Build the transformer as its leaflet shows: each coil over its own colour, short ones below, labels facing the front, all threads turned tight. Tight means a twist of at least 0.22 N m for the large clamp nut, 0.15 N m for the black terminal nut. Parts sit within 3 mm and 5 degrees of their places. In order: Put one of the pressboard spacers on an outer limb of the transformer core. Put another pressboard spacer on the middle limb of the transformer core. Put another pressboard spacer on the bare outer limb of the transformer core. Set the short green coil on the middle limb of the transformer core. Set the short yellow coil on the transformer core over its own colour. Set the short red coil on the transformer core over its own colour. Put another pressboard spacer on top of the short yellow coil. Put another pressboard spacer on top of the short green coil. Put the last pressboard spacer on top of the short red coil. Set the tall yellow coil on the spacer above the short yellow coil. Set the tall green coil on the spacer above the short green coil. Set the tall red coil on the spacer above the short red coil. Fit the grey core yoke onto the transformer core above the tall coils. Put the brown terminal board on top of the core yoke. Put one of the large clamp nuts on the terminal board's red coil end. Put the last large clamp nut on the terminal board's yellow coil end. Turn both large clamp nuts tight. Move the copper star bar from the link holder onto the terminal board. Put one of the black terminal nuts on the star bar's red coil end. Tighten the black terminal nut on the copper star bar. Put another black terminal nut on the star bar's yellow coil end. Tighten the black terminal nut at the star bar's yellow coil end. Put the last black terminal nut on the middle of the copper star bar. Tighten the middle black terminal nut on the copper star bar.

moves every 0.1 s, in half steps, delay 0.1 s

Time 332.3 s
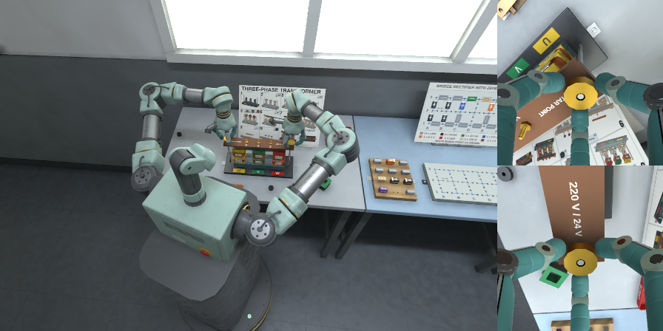C554 R542745458500600500558500581030t500477647i520511646m480511647e571677394 L470744467500600500402500520031t500524646i521488647m480489646e401689475

R500498497500464500500t500502499m502499499 L499498499500466500500t500495500i496502500m499500500
R500498497500538500500t500506497i493496496m509495496 L500498497500538500500t500498500i499500500m500501500
R500498497500596500500t500510495i487491493m515492493 L500498497500594500500t500496498i494504497m507505497
R500498497500628500500t500512494i484490491m517491491 L500498497500628500500t500492496i489507494m513508494
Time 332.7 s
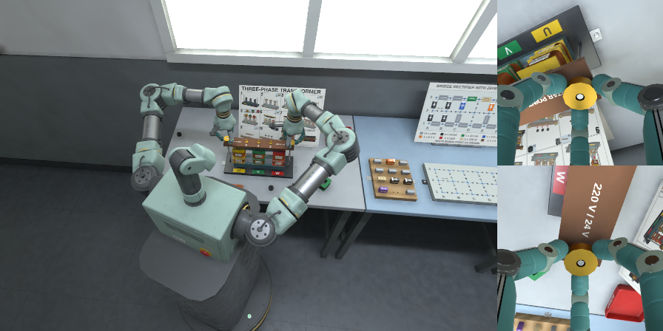C554 R542745458500600500549500587026t500479646i518510646m481511646e571676394 L470744467500600500400500509028t500521647i519488647m481489647e401691475

R500496497500638500500t500512495m516491492 L500498497501638499500t500490496i488508494m514507494
R500496497500638500500i483492491m515491492 L500496497501640499500t500490495i487508494m514507493
R500496497500638500500 L499496499500638500500t500488495i486508493m516508492
R500496497501638501500i483493492m514490493 L500496497501638501500t500488494i486509492
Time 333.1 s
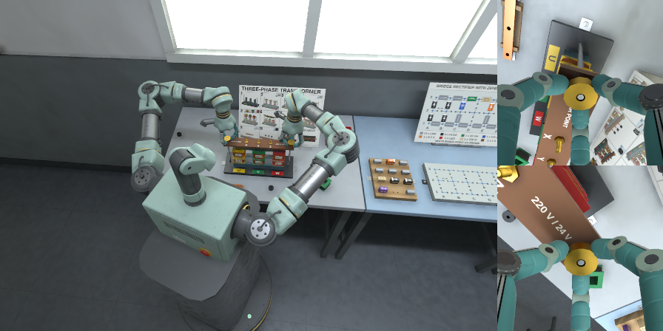C554 R542745458500600500598500519025t500479646i519509646m483511646e571678394 L470745467501600500443500582025t500521646i518490646m482490646e400687474

R500496497500640500500 L500496497501638501500
R498496496500640500500 L500496497500640500500
R498496496500640500500 L500496497500640500500
R500496494500638500500 L500496497500638500500
